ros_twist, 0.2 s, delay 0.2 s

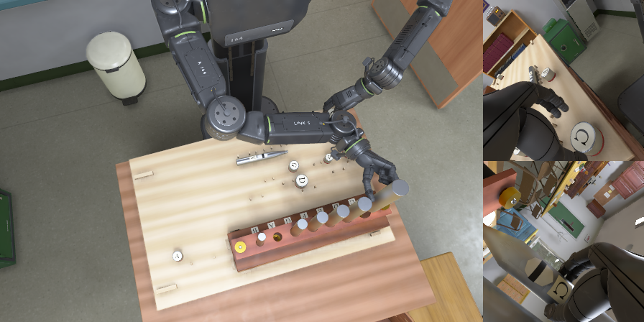R 647 157 279, 95 -31 0, 31 95 0, 31, tips 13 17 104, 20 60 105, 5 60 105, -9 36 47, -18 35 43. L 305 221 80, 0 0 -100, 0 100 0, 56, tips 13 -5 104, 20 -73 106, 5 -73 105, -8 -34 55, -18 -33 49. Base. Camera 753 -219 1133, -32 8 -94, 27 96 -1

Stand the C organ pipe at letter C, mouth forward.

right_twist: {linear: {x: 0.001, y: 0.000, z: -0.112}, angular: {x: 0.00, y: 0.00, z: 0.00}}
right_gripper: {position: 0.017}
right_thumb: {thumb_x: 0.000, thumb_y: 0.000, thumb_z: 0.000}
right_index: {index_x: 0.000, index_y: 0.000, index_z: 0.000}
right_middle: {middle_x: 0.000, middle_y: 0.000, middle_z: 0.000}
right_ring: {ring_x: 0.000, ring_y: 0.000, ring_z: 0.000}
right_little: {little_x: 0.000, little_y: 0.000, little_z: 0.000}
left_twist: {linear: {x: 0.000, y: 0.000, z: 0.000}, angular: {x: 0.00, y: 0.00, z: 0.00}}
left_gripper: {position: 0.056}
left_thumb: {thumb_x: 0.000, thumb_y: 0.000, thumb_z: 0.000}
left_index: {index_x: 0.000, index_y: 0.000, index_z: 0.000}
left_middle: {middle_x: 0.000, middle_y: 0.000, middle_z: 0.000}
left_ring: {ring_x: 0.000, ring_y: 0.000, ring_z: 0.000}
left_little: {little_x: 0.000, little_y: 0.000, little_z: 0.000}
cmd_vel: {linear: {x: 0.000, y: 0.000}, angular: {z: 0.00}}
